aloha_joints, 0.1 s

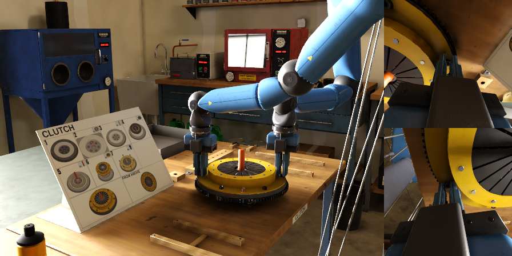R joints -37 -19 111 0 -92 -30, 269 -75 900, 0 0 -100, 92 -39 0, 11. L joints -32 33 46 0 -79 99, 531 -70 901, 0 0 -100, 92 -39 0, 11. Torso joints 839. Base. Camera 516 1194 1343, 3 -97 -23, -100 -3 -1
[-0.564, 0.576, 0.809, 0.000, -1.385, 1.734, 0.11, -0.640, -0.329, 1.938, 0.000, -1.610, -0.525, 0.11, 0.839, 0.000, 0.000, 0.000]

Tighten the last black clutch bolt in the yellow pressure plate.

[-0.563, 0.603, 0.764, 0.000, -1.367, 1.219, 0.00, -0.653, -0.331, 1.939, 0.001, -1.609, 0.003, 0.00, 0.839, 0.000, 0.000, 0.000]
